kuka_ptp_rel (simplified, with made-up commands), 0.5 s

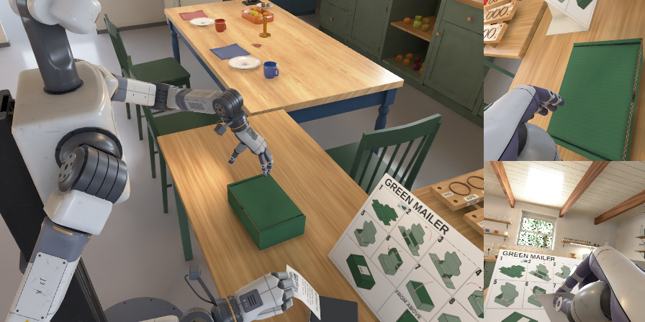R joints -44 24 29 123 -15 12 79, 404 -400 982, 84 29 -45, 53 -36 76, 0, tips 15 42 123, 17 52 125, 6 45 63, -10 43 56, -22 42 51. L joints 52 32 -60 109 51 -81 22, 501 60 934, -14 11 -98, -74 65 18, 96, tips 15 13 123, 22 -106 124, 4 -107 125, -12 -107 121, -28 -103 103. Torso joints 744. Base. Camera 123 -854 1700, 29 74 -60, 93 -38 -2

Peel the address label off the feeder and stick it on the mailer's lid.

R: PTP_REL {A1 2.06, A2 4.43, A3 -6.33, A4 0.74, A5 -0.19, A6 0.16, A7 -0.31}
